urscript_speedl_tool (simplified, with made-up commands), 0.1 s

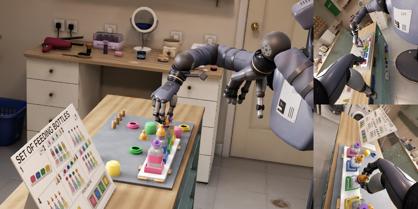R 76 639 1757, 0 100 1, -66 0 -75, 17, tips 15 31 124, 24 63 125, 6 62 125, -10 42 56, -22 42 51. L 285 442 1362, 0 100 0, 36 0 -93, 96, tips 15 12 123, 21 -106 124, 4 -106 125, -13 -107 122, -28 -104 102. Camera 784, 2 32 95, 100 -7 0

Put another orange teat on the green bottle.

right: speedl(in_tool([0.000, 0.002, 0.003, -0.04, -0.01, -0.05]), a=5)
right: rq_move(243)
right: set_thumb([-0.005, -0.043, 0.011])
right: set_index([0.001, 0.026, 0.006])
right: set_middle([0.000, 0.021, 0.006])
right: set_ring([0.000, -0.009, 0.000])
right: set_little([0.000, 0.000, 0.000])
left: speedl(in_tool([0.000, 0.000, 0.000, 0.00, 0.00, 0.00]), a=5)
left: rq_move(0)
left: set_thumb([0.000, 0.000, 0.000])
left: set_index([0.000, 0.000, 0.000])
left: set_middle([0.000, 0.000, 0.000])
left: set_ring([0.000, 0.000, 0.000])
left: set_little([0.000, 0.000, 0.000])
